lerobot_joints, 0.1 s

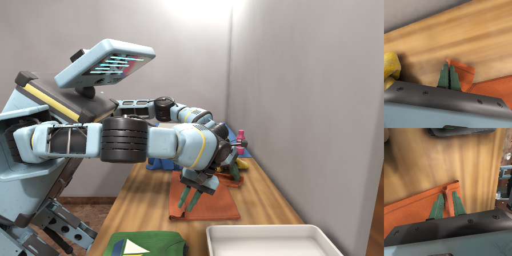R joints 135 32 -113 83 -60 92 -47, 509 -207 41, -42 0 -91, -91 -3 42, 22. L joints 129 6 -111 56 83 -60 27, 729 53 23, 44 0 -90, -45 -87 -22, 2. Torso joints 304. Base. Camera 495 -943 455, 4 98 -22, 100 -4 2
{"right_j1.pos": 135.2, "right_j2.pos": 32.4, "right_j3.pos": -113.0, "right_j4.pos": 83.2, "right_j5.pos": -59.8, "right_j6.pos": 92.0, "right_j7.pos": -46.5, "right_grip.pos": 20, "left_j1.pos": 128.7, "left_j2.pos": 5.5, "left_j3.pos": -111.1, "left_j4.pos": 56.4, "left_j5.pos": 83.5, "left_j6.pos": -59.7, "left_j7.pos": 26.6, "left_grip.pos": 2, "t1.pos": 303.6, "forward.pos": 0.0, "left.pos": 0.0, "turn_left.pos": 0.0}

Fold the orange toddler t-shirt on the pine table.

{"right_j1.pos": 135.8, "right_j2.pos": 31.3, "right_j3.pos": -112.7, "right_j4.pos": 80.6, "right_j5.pos": -59.1, "right_j6.pos": 93.6, "right_j7.pos": -47.8, "right_grip.pos": 20, "left_j1.pos": 128.7, "left_j2.pos": 5.5, "left_j3.pos": -111.1, "left_j4.pos": 56.3, "left_j5.pos": 83.5, "left_j6.pos": -59.7, "left_j7.pos": 26.7, "left_grip.pos": 0, "t1.pos": 304.0, "forward.pos": 0.0, "left.pos": -0.1, "turn_left.pos": 0.0}
